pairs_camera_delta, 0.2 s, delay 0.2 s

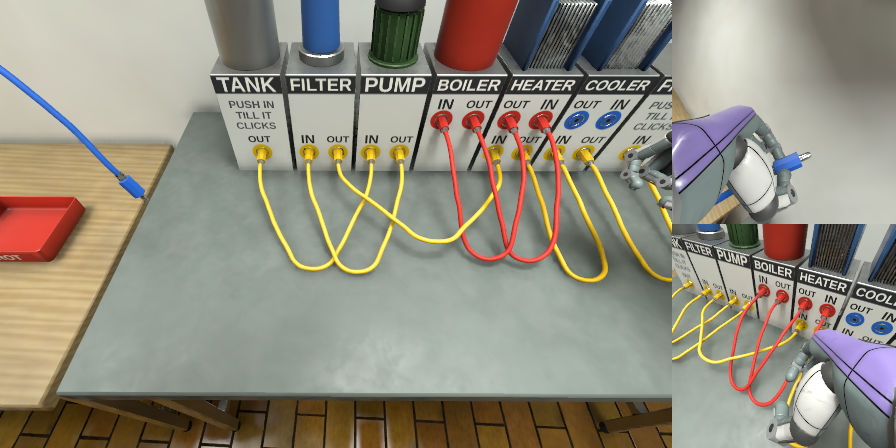R 403 -31 417, -42 74 53, -17 -63 75, 16, tips 17 25 107, 17 68 108, 6 43 74, -10 40 66. L -316 -438 149, 44 -28 85, 86 40 -31, 2, tips 18 -34 106, 18 -58 108, 6 -45 62, -10 -43 56. Base. Head 0 52. Camera 500, 0 -62 -79

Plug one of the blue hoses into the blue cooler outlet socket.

R: position x=+0 y=+0 z=+0 grip=-1 thumb thumb_x=+0 thumb_y=+0 thumb_z=+0 index index_x=+0 index_y=+0 index_z=+0 middle middle_x=+0 middle_y=+0 middle_z=+0 ring ring_x=+0 ring_y=+0 ring_z=+0 | L: position x=+0 y=+0 z=+0 rotation rx=-0.1 ry=+0.0 rz=+0.0 grip=-2 thumb thumb_x=+4 thumb_y=-26 thumb_z=-17 index index_x=+6 index_y=+26 index_z=-21 middle middle_x=+0 middle_y=+0 middle_z=+0 ring ring_x=+0 ring_y=+0 ring_z=+0 | base forward=+0 left=-17 turn_left=+0.0 | head pan=+0.1 tilt=+0.0
